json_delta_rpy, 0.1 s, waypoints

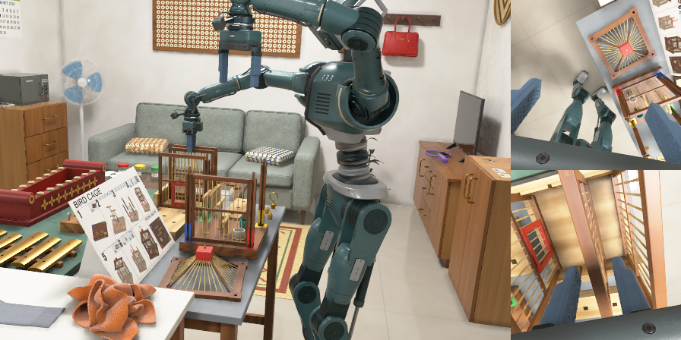R 482 -520 246, 0 0 -100, -40 -92 0, 34. L 460 330 597, 0 0 -100, 48 -88 0, 110. Base. Camera 714 1606 689, -23 -94 -24, -97 22 5

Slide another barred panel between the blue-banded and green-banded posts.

{"right": {"position": {"x": 0.0, "y": 0.0, "z": -10.0}}, "left": {"position": {"x": -0.2, "y": 0.1, "z": 0.0}, "rotation": {"roll": -0.1, "pitch": 0.0, "yaw": -0.9}}, "base": {"forward": 0.1, "left": -0.2, "turn_left": 0.0}}
